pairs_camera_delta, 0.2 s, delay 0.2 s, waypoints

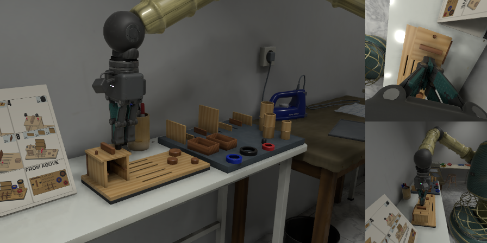R -135 33 828, -5 96 27, -65 -24 72, 0. Camera 377, 2 -96 -28

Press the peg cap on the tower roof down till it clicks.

position x=+1 y=-4 z=-1 rotation rx=+0.5 ry=+0.0 rz=-1.7
